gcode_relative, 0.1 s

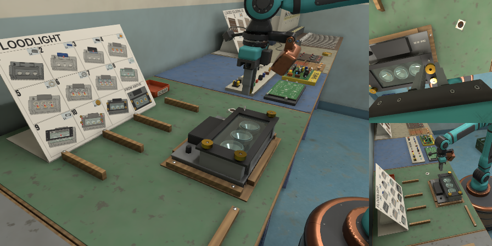R 483 321 140, 0 0 -100, 32 -95 0, 23. Camera 86 911 388, 66 -59 -47, -65 -76 4

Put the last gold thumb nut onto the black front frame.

G91 G1 X0.0 Y0.0 Z0.0 A0.0 B0.0 C0.2 S0.0
